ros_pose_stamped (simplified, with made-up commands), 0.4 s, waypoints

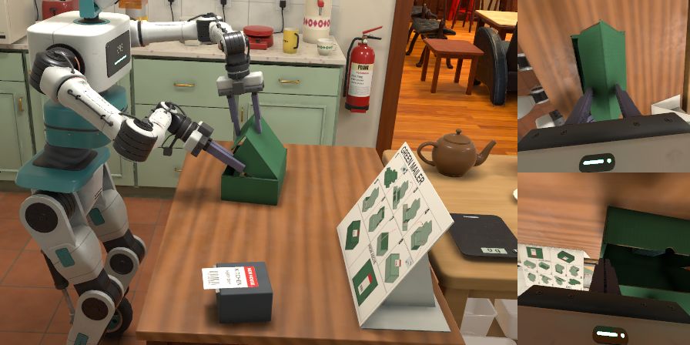R 518 -87 912, 86 -1 -51, 2 100 0, 2. L 526 12 987, 21 0 -98, 98 1 21, 53. Base. Camera 722 -1664 1614, -9 91 -41, 99 12 5
right_pose: {position: {x: 0.5180, y: -0.0869, z: 0.9117}, orientation: {x: 0.007, y: 0.870, z: -0.004, w: 0.493}}
right_gripper: {position: 0.0023}
left_pose: {position: {x: 0.5264, y: 0.0117, z: 0.9871}, orientation: {x: 0.701, y: 0.705, z: 0.073, w: 0.074}}
left_gripper: {position: 0.0526}
base: {forward: 0.0000, left: 0.0000, turn_left: 0.000}

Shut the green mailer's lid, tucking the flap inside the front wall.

right_pose: {position: {x: 0.5177, y: -0.0868, z: 0.9133}, orientation: {x: 0.008, y: 0.868, z: 0.000, w: 0.496}}
right_gripper: {position: 0.0000}
left_pose: {position: {x: 0.5267, y: 0.0115, z: 0.9857}, orientation: {x: 0.701, y: 0.705, z: 0.073, w: 0.074}}
left_gripper: {position: 0.0517}
base: {forward: -0.0001, left: 0.0000, turn_left: 0.000}
